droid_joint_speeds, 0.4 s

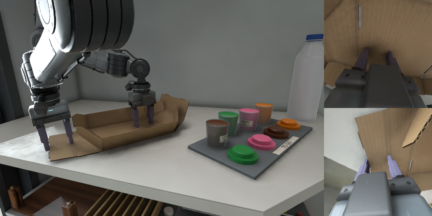R joints 10 16 -112 99 2 -81 11, -18 19 21, 7 1 -100, 99 15 7, 54. L joints -16 7 -33 96 16 -79 -64, 272 89 15, 0 -1 -100, -99 -13 0, 53. Torso joints 757. Base. Camera 70 -589 265, 37 89 -27, 92 -39 -3

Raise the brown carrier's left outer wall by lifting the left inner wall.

[-0.01, 0.08, 0.15, 0.25, -0.06, -0.17, -0.09, 0.44, 0.00, 0.00, 0.00, 0.00, 0.00, 0.00, 0.00, 0.43, 0.000, 0.000, 0.000, 0.000]
